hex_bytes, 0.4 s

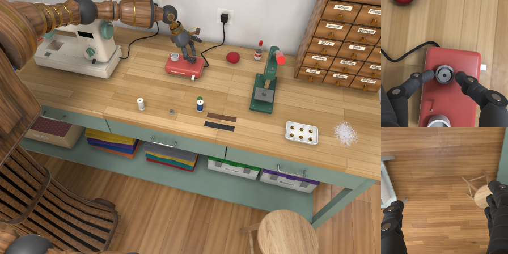R -41 770 29, 0 100 0, 27 0 96, 126, tips 0 -75 145, 23 74 147, 0 74 147, -23 74 147. L -1 904 1055, 43 90 -10, -23 0 -97, 32, tips 0 26 145, 23 -100 132, 0 -24 147, -23 -100 132. Camera 984, -1 82 58, 100 1 0

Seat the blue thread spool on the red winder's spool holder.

80080080080080080000080080080080080080080080080080080080089283C70B800800800A3380085E8028008008008007AB801800800800
